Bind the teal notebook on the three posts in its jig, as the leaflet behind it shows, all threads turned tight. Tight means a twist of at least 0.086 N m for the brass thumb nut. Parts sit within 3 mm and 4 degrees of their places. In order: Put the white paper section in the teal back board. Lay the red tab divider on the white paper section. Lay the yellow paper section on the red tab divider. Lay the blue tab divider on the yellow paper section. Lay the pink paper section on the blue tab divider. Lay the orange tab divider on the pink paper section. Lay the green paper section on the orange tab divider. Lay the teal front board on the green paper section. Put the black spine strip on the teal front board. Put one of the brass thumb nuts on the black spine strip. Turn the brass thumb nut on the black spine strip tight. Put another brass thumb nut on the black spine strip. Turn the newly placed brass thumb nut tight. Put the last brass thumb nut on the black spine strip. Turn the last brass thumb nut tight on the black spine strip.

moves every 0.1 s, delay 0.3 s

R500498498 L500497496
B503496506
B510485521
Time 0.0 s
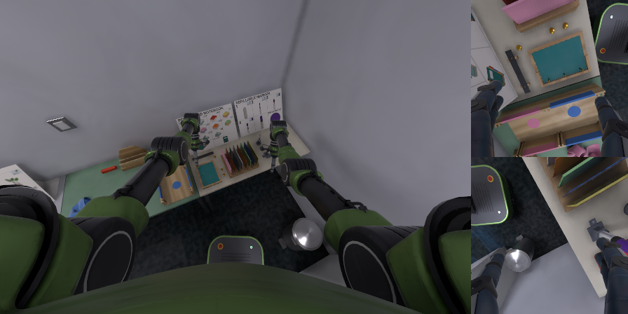C559 R558713375500600500504500600126t500425646i512574647m488574647e557627311 L444709385500600500496500400126t500575645i512426647m488426647e445613326 E502558

B519472540
R503501500 B525463552
B526463553
B522469544
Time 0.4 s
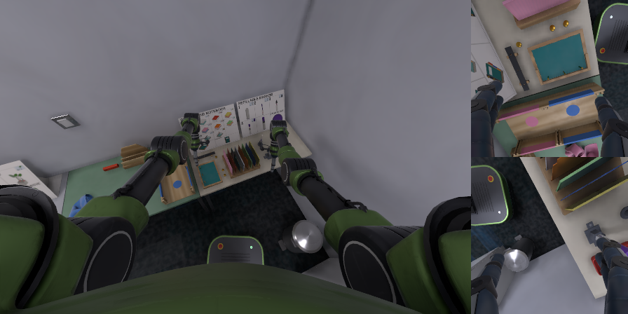C558 R559712376501600500504500600126t500425646i512574647m488574647e560626313 L445709386500600500496500400126t500575645i512426647m488426647e448612328 E502558

B513482526
L495498494
hold
hold
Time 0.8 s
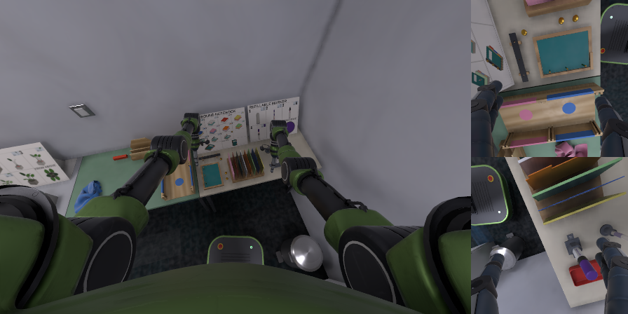C559 R556714374499600499503501600126t500425646i512574647m488574647e554626309 L442709384499600499496499400126t500575645i512426647m488426647e442612324 E501558

hold
hold
hold
hold
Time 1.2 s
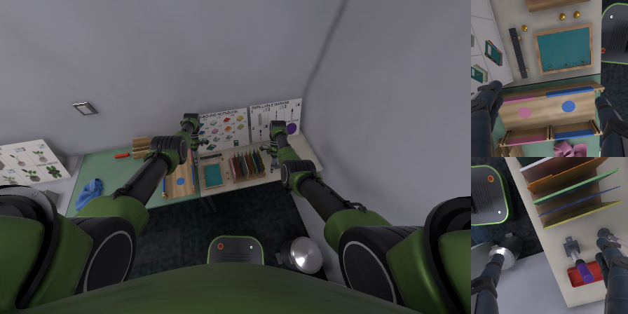C558 R559712375501600500503500600126t500425646i512574647m488574647e559627312 L445709386501600500496500400126t500575645i512426647m488426647e447612328 E502558

hold
hold
hold
hold
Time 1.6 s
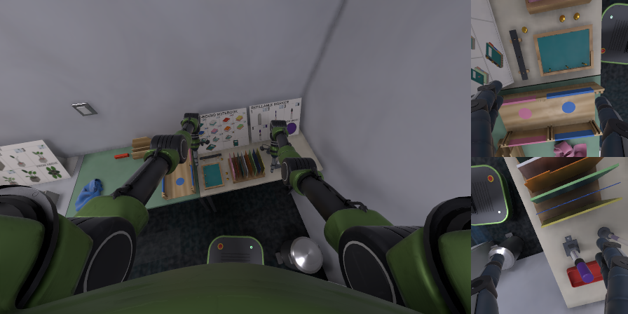C559 R557713375500600499504501600126t500425646i512574647m488574647e556626310 L444709385500600500496500400126t500575645i512426647m488426647e444612326 E502558

hold
hold
R494505505510492492500t500505500i500495500m500495500 L498500497502517497500
R486509509520484484500t500512500i500488500m500488500 L494501497504535494500
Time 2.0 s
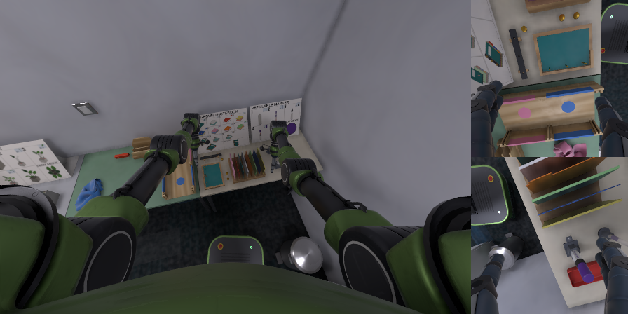C559 R558713375500600500504500600126t500425646i512574647m488574647e558627311 L444709386500600500496500400126t500575645i512426647m488426647e446612327 E502558

R476508504527476476500t500511500i500489500m500489500 L491500493505550492500
R470500496528472472500t500511499i500490499m500490499 L490496490505555491500
R466493489527470470500t500511499i500489499m500489499 L492492487505557492500
R465487486527468470500t500511500i500489500m500489500 L494488486505558493500
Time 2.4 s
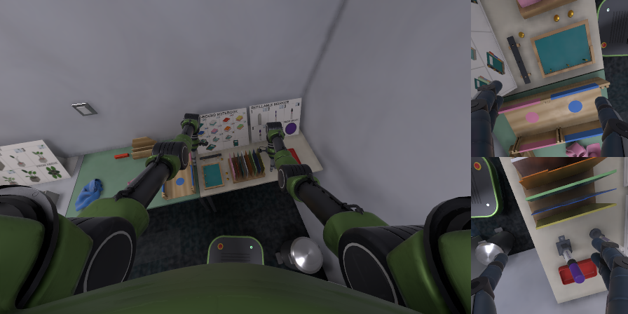C559 R555715377512598515490486598111t500435646i512563647m488563647e552634301 L442709385506600502469504405126t500575645i512426647m488426647e445621319 E502558

R466484484526467471500t500512500i500488500m500488500 L496484483505558495500
R468481482526467471500t500513500i500487500m500487500 L496481480505558496500
R470478479526466472500t500512500i500488500m500488500 L495478476505558498500
R472475477526465473500t500512500i500488500m500488500 L494476473505558500500
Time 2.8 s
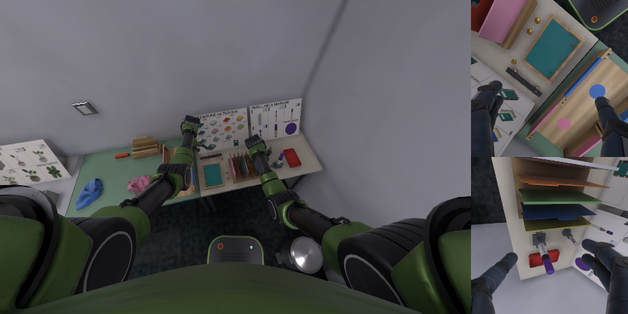C559 R545712376530582549451469582084t500449646i512550647m488550647e545647281 L441707383516599501420513441126t500575645i512426647m488426647e447635307 E502558

R474473474526464474500t500512500i500488500m500488500 L493474470506558502500
R477471472526464475500t500512500i500488500m500488500 L493473469506558504500
R480470469526463477500t500512500i500488500m500488500 L493473468506558506500
R482468465525461478500t500512500i500488500m500488500 L494472468506558508500
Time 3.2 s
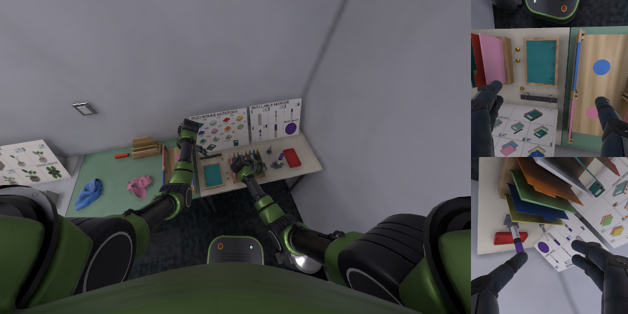C559 R535704370527555579417471548054t500464646i512535647m488535647e547654259 L439700375517599496401517501126t500575645i512426647m488426647e447645290 E502558

R484468458523460480500t500512500i500488500m500488500 L495473468507558509500
R486469453520461482500t500511500i500488500m500488500 L496473471508554509500
R490478462514471487500t500508497i500494498m500494498 L498480478507540507500
R494488476508482493500t500503500i500497500m500497500
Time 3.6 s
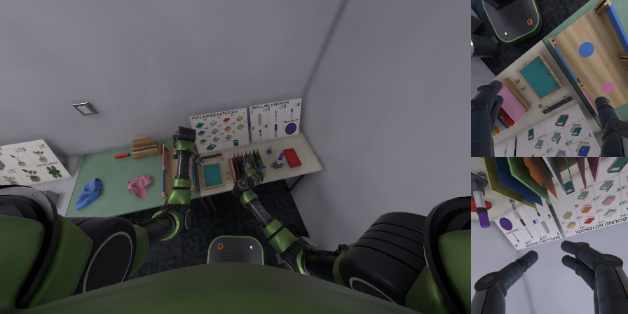C558 R528694361500528596401487504025t500479646i512521647m488521647e559656239 L437691366507600495421508560126t500575645i512426647m488426647e446652273 E502558

Rt500506498i500495499m500495499
Rt500516494i500487496m500487496
Rt500501500i500499500m500499500
Rt500507497i500494498m500494498
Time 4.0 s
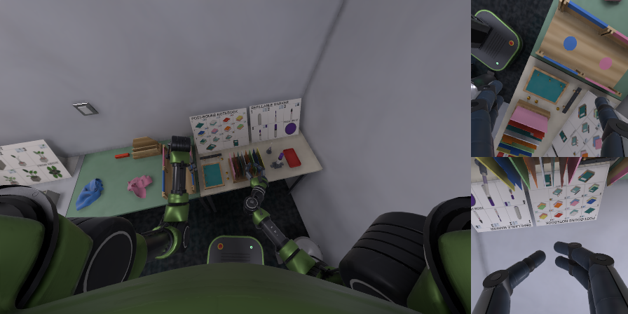C558 R525688353478518596403499478010t500487645i512514646m488514646e568654228 L436686361500600500446499584126t500575645i512426647m488426647e446655264 E502558

R501501498t500491504i500505502m500505502 L500501498
R501504497i500504502m500504502e500506500 L500504497e500505501
R501511498e500512500 L500511498e500512501
R500519499e500521501 L500519499e500520502
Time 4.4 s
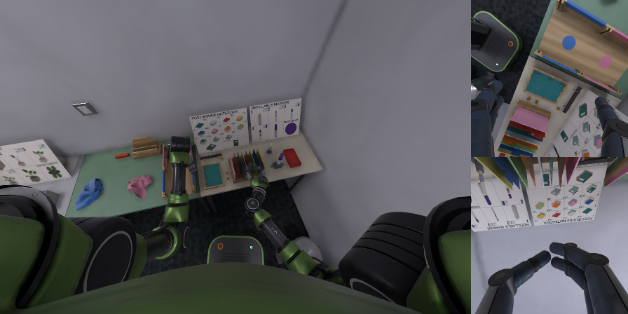C558 R525688352477518596403500477000t500494642i512508644m488508644e568654226 L436687361500600500446500584126t500575645i512426647m488426647e446655263 E502558

R500527500e499526501 L500527500e500525501
R500533500e499529502 L500533500e500528499
R500534499e499529502 L500534499e500529499
R500532499e499529501 L500532498e500529499
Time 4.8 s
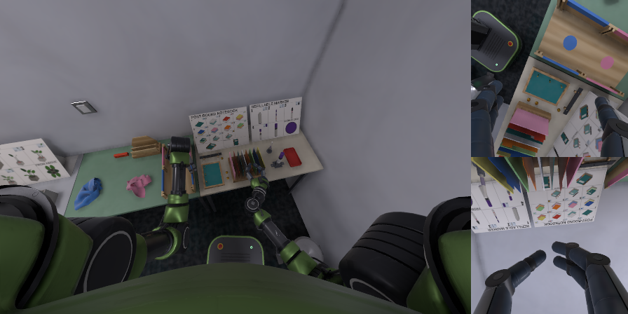C558 R525689352477518596403500477009t500486645i512512647m488512647e568654227 L436687361500600500446500584126t500575645i512426647m488426647e446655263 E502558

R500529498e499529501 L500529498e500529500
R500527498e500529500 L500527499e500529501
R500527499e500529500 L500527499e500529502
R500528499e500529500 L500527500e500529502
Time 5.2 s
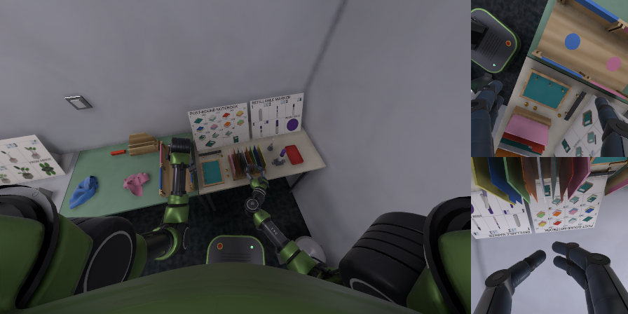C558 R525690352477517596403500477009t500486645i512512647m488512647e568654227 L436688361500600500446500584126t500575645i512426647m488426647e446655262 E502558

R501528499e500529501 L500528499e500529501
R501528499e500529500 L501528499e500529501
R501529499e500529501 L501529499e500529500
R500528499e499529501 L501528499e500529501
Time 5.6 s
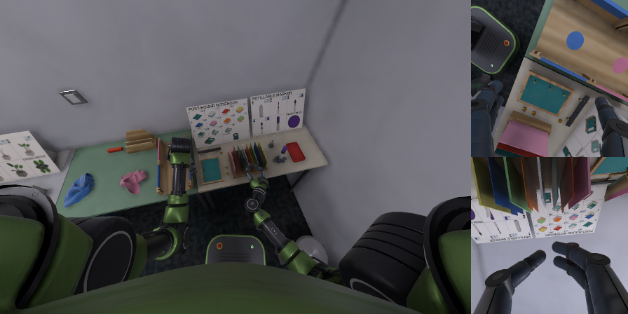C558 R525690352477518596403500477009t500486645i512512647m488512647e568654227 L436688361500600500446500584126t500575645i512426647m488426647e446655263 E502558

R500529499e499529501 L500528499e500529501
R500528499e500529501 L500528499e500529501
R500528499e500529501 L500528499e500529501
R500525499e500529500 L500525499e500529501
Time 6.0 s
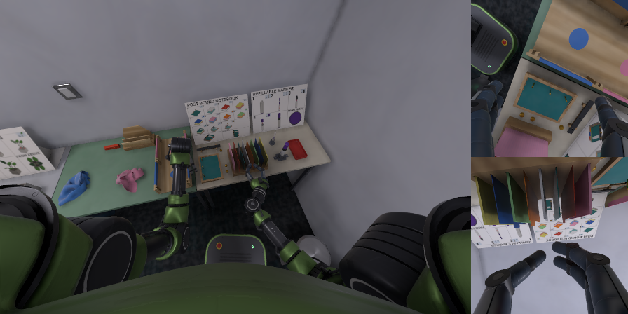C558 R525690352477517596403500477009t500486645i512512647m488512647e568654227 L436688361500600500446500584126t500575645i512426647m488426647e446655263 E502558

R500520499e501527499 L500520499e500527503
R500512499e501519499 L500512499e500519503
hold
hold
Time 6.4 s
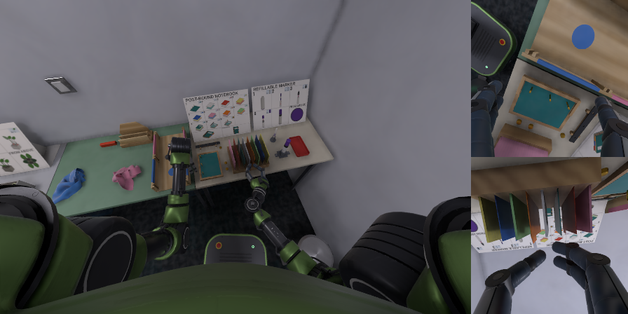C558 R525689352477518596403500477009t500486645i512512647m488512647e568654227 L436688361500600500446500584126t500575645i512426647m488426647e446655263 E502558

hold
R500501501
R499506508
R498511517501501500500
R497515523
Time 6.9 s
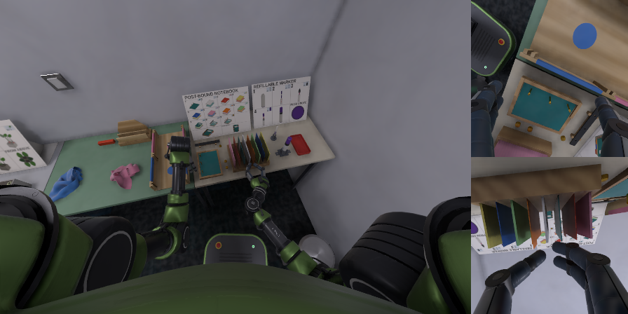C558 R525688352477518596403500477009t500486645i512512647m488512647e568654227 L436686361500600500446500584126t500575645i512426647m488426647e446655263 E502558

R497515526
R497513524500501499500
R497510521
R497506517
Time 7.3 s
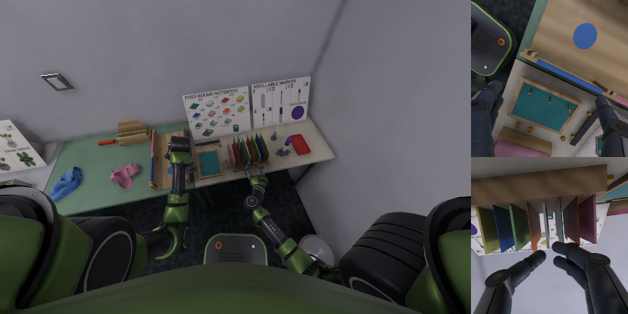C558 R524691357478517596402500478009t500486645i512512647m488512647e564655232 L436686361500600500446500584126t500575645i512426647m488426647e446655263 E502558

R497504514
R498502509
hold
hold
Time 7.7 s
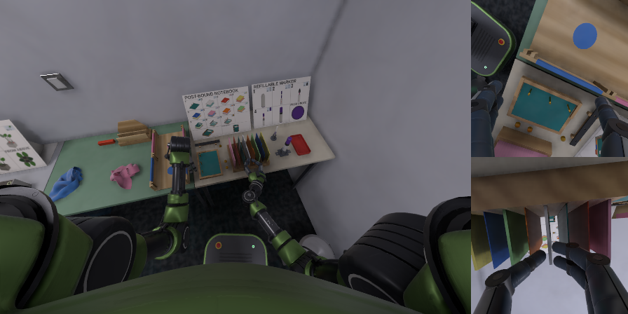C558 R524695364479517596402501478009t500486645i512512647m488512647e560656237 L436686361500600500446500584126t500575645i512426647m488426647e446655263 E502558

Rt500504500i500496500m500496500
Rt500505500i500495500m500495500
Rt500505500i500495500m500495500
Ri500495500m500495500
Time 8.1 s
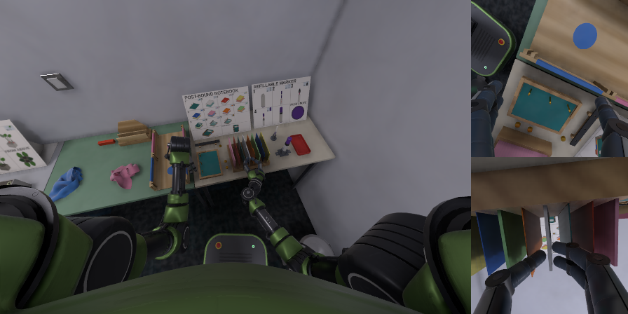C558 R523695366479517596402501478009t500486645i512512647m488512647e559656238 L436686361500600500446500584126t500575645i512426647m488426647e446655263 E502558

Rt500506497i500495498m500495498
Rt500518490i500486493m500486493
Rt500528481i500478487m500478487
Rt500530480i500476486m500476486
hold
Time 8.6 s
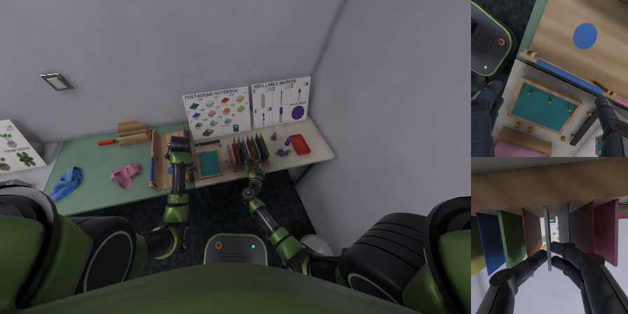C558 R523695366479517596402501478000t500490646i512508647m488508647e559656238 L436686361500600500446500584126t500575645i512426647m488426647e446655263 E502558

hold
hold
hold
R500499498
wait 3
R501492499
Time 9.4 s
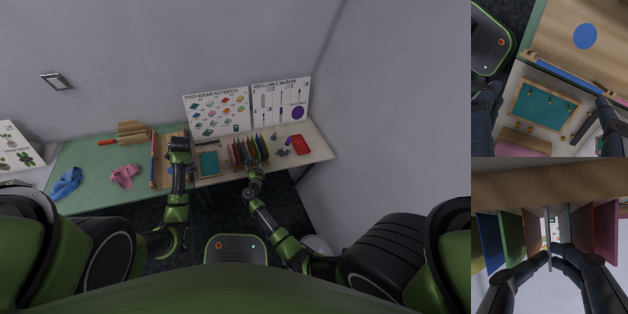C558 R523695366479517596402501478000t500492644i512507646m488507646e559656238 L436686361500600500446500584126t500575645i512426647m488426647e446655263 E502558

R501485499
R501472499
R500462498
R500448498
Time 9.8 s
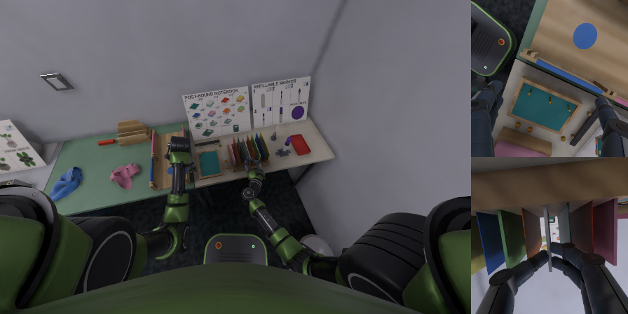C558 R523694365479517596402500478000t500492644i512507646m488507646e560656238 L436686361500600500446500584126t500575645i512426647m488426647e446655263 E502558

R500438498
R500431499
R499429499500500501500t500528483i500476486
R493438497500498507500
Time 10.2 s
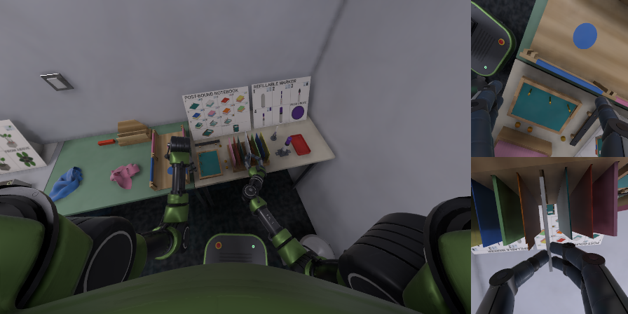C558 R523680365479518596402500478000t500493644i512507646m488507646e562656235 L436686361500600500446500584126t500575645i512426647m488426647e446655263 E502558

R485450495499497514500
R476472493498495523500
R469491493498494529500
R466505492497493533500
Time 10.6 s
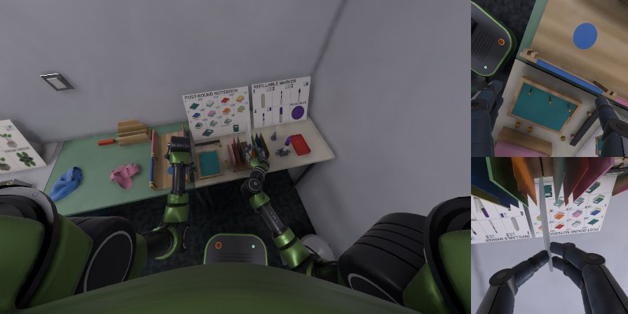C558 R522660365477517596403495477000t500493644i512507646m488507646e562655234 L436686361500600500446500584126t500575645i512426647m488426647e446655263 E502558

R464511492497492535500
R464514491496492535500
R463516490496492535500
R463519490496492535500t500527483i500475486m500475485
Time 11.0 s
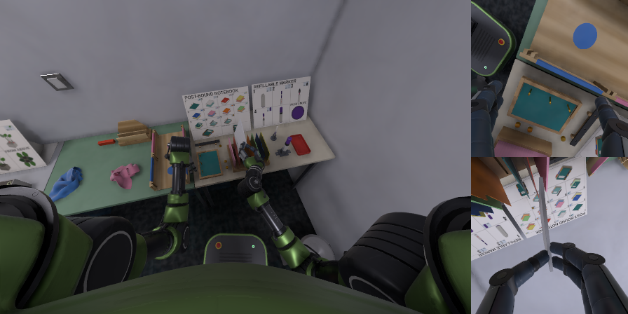C558 R511658363466510593411463472000t500493644i512507646m488507646e562655234 L436686361500600500446500584126t500575645i512426647m488426647e446655263 E502558

R461523490496492535500
R460532490496493534500
R459541490495495533500
R460550490495497530500
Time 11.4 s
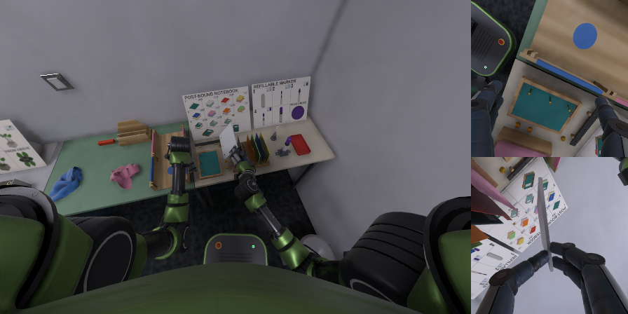C558 R499664360457498590435432467000t500493644i512507646m488507646e563655235 L436686361500600500446500584126t500575645i512426647m488426647e446655263 E502558

R461556491495498527500
R464559491495499524500
R467557491495499521500
R473550492496499517500
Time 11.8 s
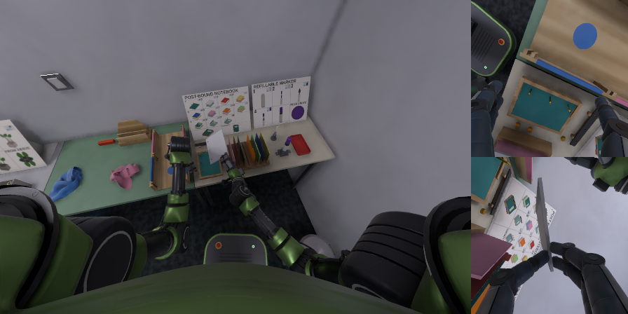C558 R486678358456487589463413469000t500493644i512507646m488507646e560656239 L436686361500600500446500584126t500575645i512426647m488426647e446655263 E502558

R480541494497499512500
R487531496498499508500
R492523497498499505500
R496514497
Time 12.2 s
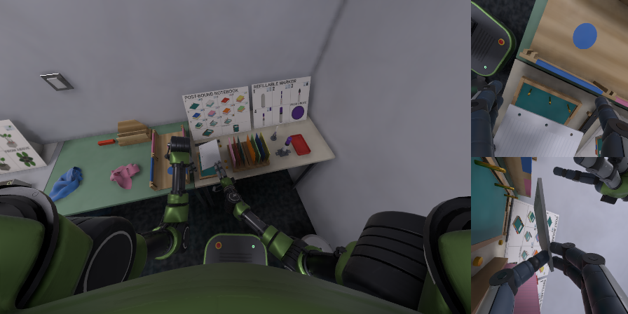C558 R477694356458482589482406472000t500493644i512507646m488507646e554656245 L436686361500600500446500584126t500575645i512426647m488426647e446655263 E502558

hold
hold
R500500499t500526484i500475485
hold
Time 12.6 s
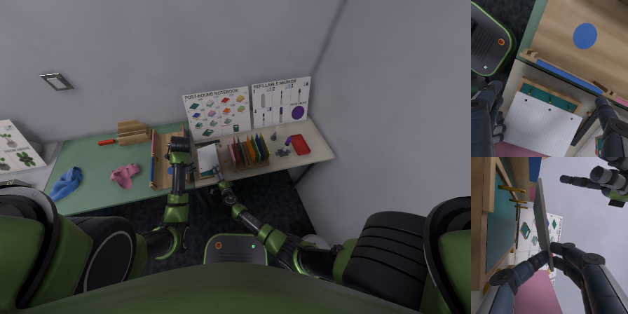C558 R474700355458481589486405473000t500493644i512507646m488507646e552656248 L436686361500600500446500584126t500575645i512426647m488426647e446655263 E502558

hold
R500502500
R500505500501501501500
R499508499
R499508499
R499505499
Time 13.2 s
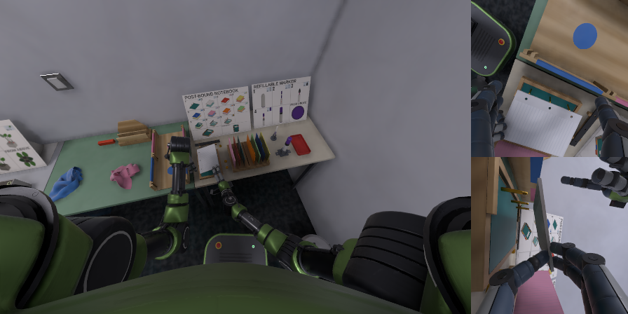C558 R474701355458482589486405474000t500493644i512507646m488507646e551656248 L436686361500600500446500584126t500575645i512426647m488426647e446655263 E502558

hold
hold
hold
Rt500526485i500474485m500474484
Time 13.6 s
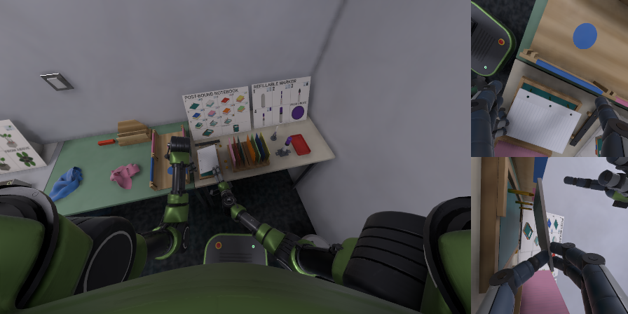C558 R474703355459481589486405473000t500493644i512507646m488507646e550656249 L436686361500600500446500584126t500575645i512426647m488426647e446655263 E502558

hold
R500501499500501500500
R500503499
R500504499
R501505499
R501504499498500500500
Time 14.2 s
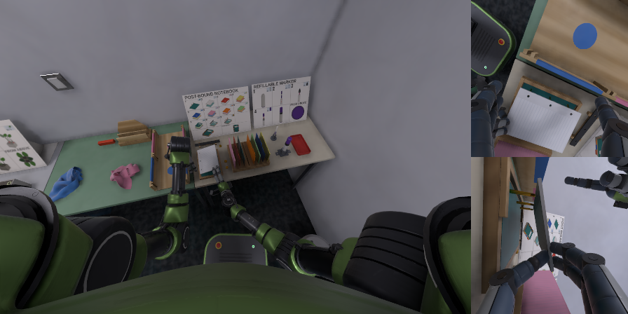C558 R474704355460481590486405473000t500493644i512507646m488507646e549656250 L436686361500600500446500584126t500575645i512426647m488426647e446655263 E502558

R501504500495500499500
R500502500494500499500
hold
hold
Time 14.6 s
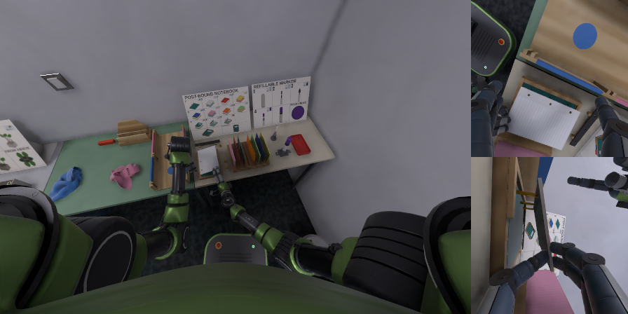C558 R474706355460483590486404475000t500493644i512507646m488507646e549656250 L436686361500600500446500584126t500575645i512426647m488426647e446655263 E502558

hold
hold
hold
R500499499500500500500t500513494i500486493m500486493
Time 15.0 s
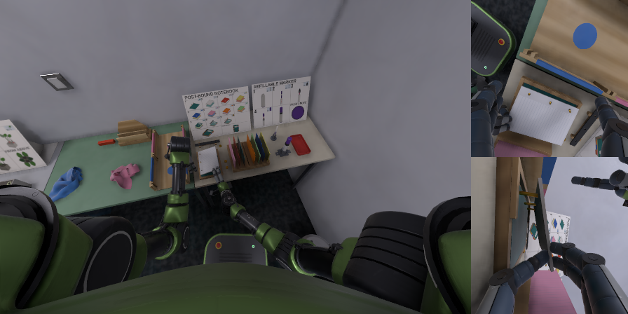C558 R474706355460487591485403479000t500493644i512507646m488507646e550656250 L436686361500600500446500584126t500575645i512426647m488426647e446655263 E502558

Rt500499500i500499500m500499500
Rt500499500i500501500m500501500
Rt500498500i500502500m500502500
Rt500498499i500502499m500502499
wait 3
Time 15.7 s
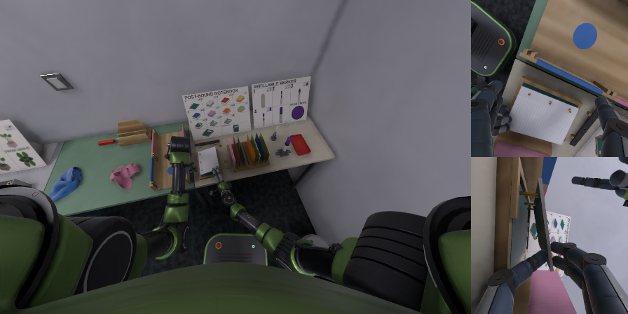C558 R474706355460487591485403479003t500490644i512510647m488510647e550656250 L436686361500600500446500584126t500575645i512426647m488426647e446655263 E502558

R502499496498501499500
R503499489494502497500t500501500
R504499482490503496500
R505500477487503495500
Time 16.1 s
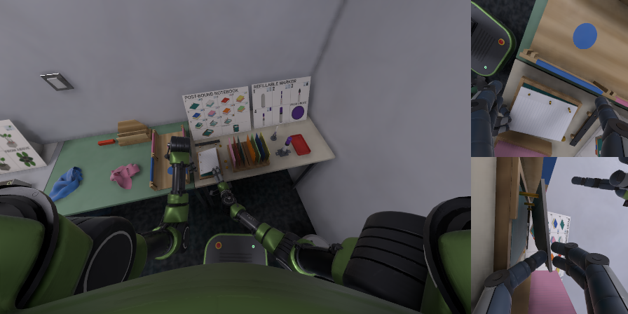C558 R474706355460487591485403479005t500488643i512511646m488511646e550656250 L436686361500600500446500584126t500575645i512426647m488426647e446655263 E502558

R508498480489502492500t500497501
R513496488494502486500t500502500i500496499m500496499
R519493496500501479500t500503499
R526489502505500471500t500500502i500501501m500501501
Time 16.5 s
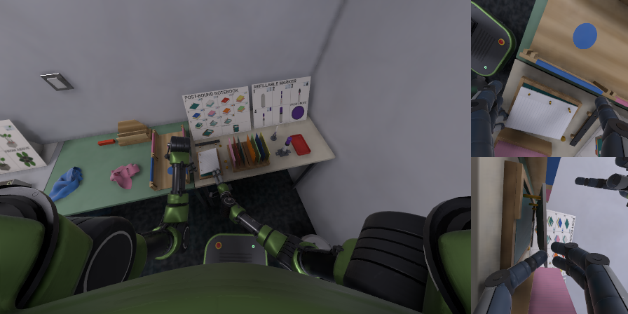C558 R475706350462498593480402490005t500489644i512511646m488511646e554656245 L436686361500600500446500584126t500575645i512426647m488426647e446655263 E502558

R532487505508500466500t500501500i500499500m500499500
R536486505509500463500t500498502i500503501m500503501
R536485505509501462500
R536485505509501461500
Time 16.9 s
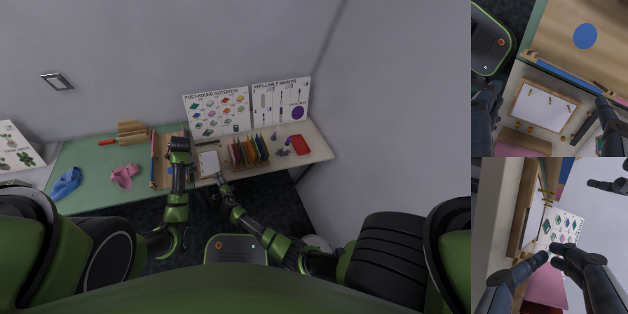C558 R481705349464507593458410491003t500489645i512509646m488509646e557656243 L436687361500600500446500584126t500575645i512426647m488426647e446655263 E502558

R536485506509501461500
R536486506509501462500
R536486506509500462500
R536486505509500462500
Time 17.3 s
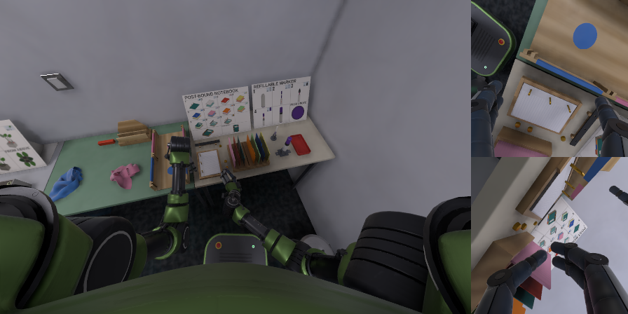C558 R492700351468513594425436483006t500488646i512511646m488511646e559656241 L436686361500600500446500584126t500575645i512426647m488426647e446655263 E502558

R534486505509500464500
R529488504508501469500
R521491503506501477500
R513495501504501486500
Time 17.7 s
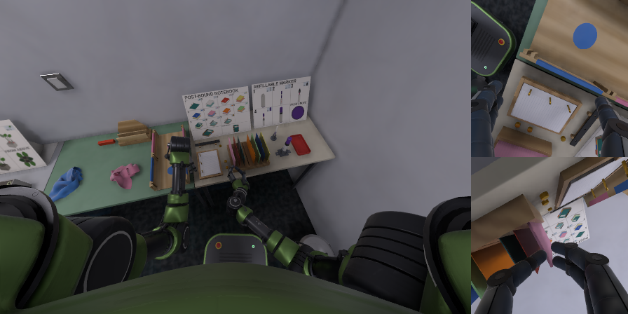C558 R504696353474517595406473479006t500488646i512511646m488511646e561656239 L436686361500600500446500584126t500575645i512426647m488426647e446655263 E502558

hold
hold
hold
hold
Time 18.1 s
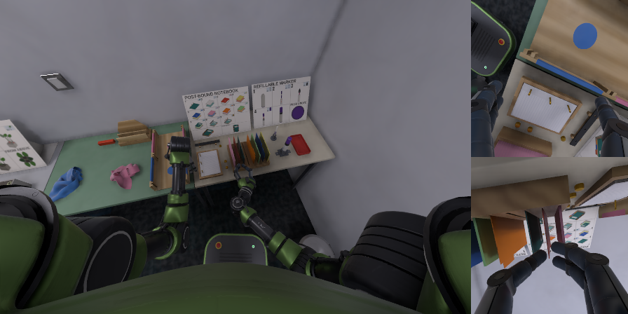C558 R510694354479518596402499478006t500488646i512511646m488511646e562656238 L436686361500600500446500584126t500575645i512426647m488426647e446655263 E502558

R498500508
R496501516
R496502520500499500500
R496502518
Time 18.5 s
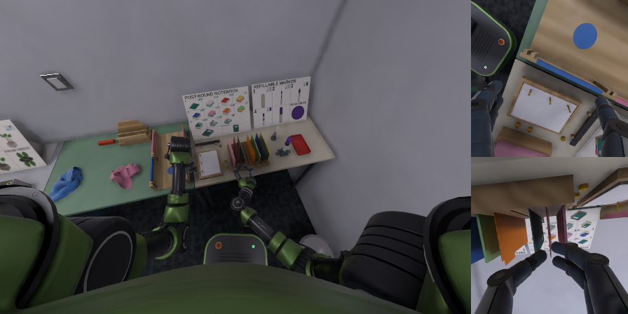C558 R511694354479517596402500479006t500488646i512511646m488511646e562656238 L436686361500600500446500584126t500575645i512426647m488426647e446655263 E502558

R497502514
R497501512
hold
hold
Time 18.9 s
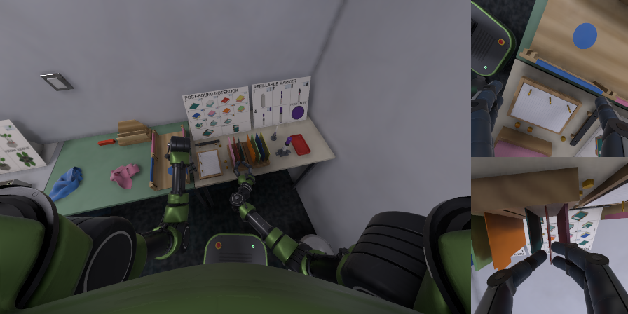C558 R509694360478517596402500478006t500488646i512511646m488511646e558656241 L436687361500600500446500584126t500575645i512426647m488426647e446655263 E502558

hold
Rt500505500i500496500m500496500
Rt500506500i500495500m500495500
Rt500506500i500495500m500495500
